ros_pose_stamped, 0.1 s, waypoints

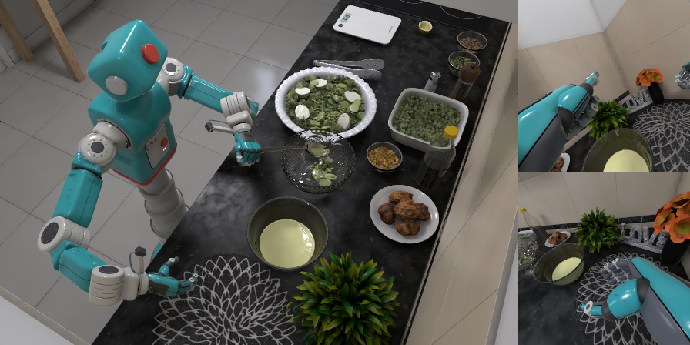R 385 -286 1100, 0 86 -50, 97 -13 -23, 41, tips 10 6 82, 14 56 82, 3 56 82, -8 56 81, -18 58 72. L 398 -57 1166, 22 -70 -68, -79 29 -55, 0, tips 36 -66 51, 15 -31 37, 3 -30 35, -8 -28 32, -20 -28 31. Camera 719 -502 1936, -31 49 -82, 88 48 -4
right_pose: {position: {x: 0.3848, y: -0.2857, z: 1.1004}, orientation: {x: -0.688, y: -0.526, z: -0.303, w: 0.396}}
right_gripper: {position: 0.0409}
right_thumb: {thumb_x: 0.0099, thumb_y: 0.0056, thumb_z: 0.0820}
right_index: {index_x: 0.0138, index_y: 0.0563, index_z: 0.0823}
right_middle: {middle_x: 0.0027, middle_y: 0.0564, middle_z: 0.0824}
right_ring: {ring_x: -0.0083, ring_y: 0.0562, ring_z: 0.0806}
right_little: {little_x: -0.0179, little_y: 0.0581, little_z: 0.0723}
left_pose: {position: {x: 0.3984, y: -0.0568, z: 1.1658}, orientation: {x: 0.451, y: -0.798, z: 0.391, w: 0.086}}
left_gripper: {position: 0.0000}
left_thumb: {thumb_x: 0.0357, thumb_y: -0.0663, thumb_z: 0.0515}
left_index: {index_x: 0.0152, index_y: -0.0313, index_z: 0.0374}
left_middle: {middle_x: 0.0032, middle_y: -0.0300, middle_z: 0.0353}
left_ring: {ring_x: -0.0084, ring_y: -0.0283, ring_z: 0.0316}
left_little: {little_x: -0.0195, little_y: -0.0278, little_z: 0.0307}

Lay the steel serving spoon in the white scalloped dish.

right_pose: {position: {x: 0.3852, y: -0.2857, z: 1.1010}, orientation: {x: -0.687, y: -0.529, z: -0.302, w: 0.396}}
right_gripper: {position: 0.0413}
right_thumb: {thumb_x: 0.0099, thumb_y: 0.0051, thumb_z: 0.0818}
right_index: {index_x: 0.0141, index_y: 0.0555, index_z: 0.0827}
right_ring: {ring_x: -0.0081, ring_y: 0.0561, ring_z: 0.0806}
left_pose: {position: {x: 0.3818, y: -0.0614, z: 1.1365}, orientation: {x: 0.420, y: -0.835, z: 0.354, w: 0.028}}
left_thumb: {thumb_x: 0.0356, thumb_y: -0.0664, thumb_z: 0.0514}
left_index: {index_x: 0.0158, index_y: -0.0331, index_z: 0.0368}
left_middle: {middle_x: 0.0032, middle_y: -0.0327, middle_z: 0.0342}
left_ring: {ring_x: -0.0086, ring_y: -0.0309, ring_z: 0.0301}
left_little: {little_x: -0.0197, little_y: -0.0294, little_z: 0.0296}
